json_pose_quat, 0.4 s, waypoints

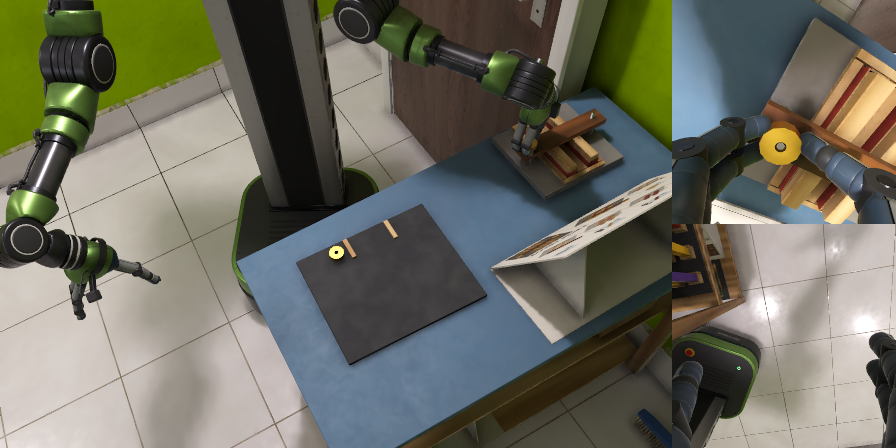R 598 -220 135, 2 0 -100, 45 -89 1, 126, tips 0 -75 146, 12 74 147, -12 74 147. L 206 602 84, 0 0 -100, -80 60 0, 21, tips 0 19 144, 12 -19 146, -12 -20 146. Base. Camera 1111 340 1122, -55 -12 -82, -5 99 -11
{"right": {"position": [0.598, -0.220, 0.135], "rotation": [0.003, 0.973, 0.230, 0.012], "gripper": 0.126, "thumb": [0.000, -0.075, 0.146], "index": [0.012, 0.074, 0.147], "middle": [-0.012, 0.074, 0.147]}, "left": {"position": [0.206, 0.602, 0.084], "rotation": [0.001, 0.449, -0.894, 0.002], "gripper": 0.021, "thumb": [0.000, 0.019, 0.144], "index": [0.012, -0.019, 0.146], "middle": [-0.012, -0.020, 0.146]}, "base": [0.000, 0.000, 0.000]}

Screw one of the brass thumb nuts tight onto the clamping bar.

{"right": {"rotation": [0.002, 0.973, 0.230, 0.012]}, "left": {"rotation": [0.001, 0.246, -0.969, 0.000], "gripper": 0.006, "thumb": [0.000, -0.003, 0.135], "index": [0.012, 0.000, 0.139], "middle": [-0.012, 0.000, 0.139]}}
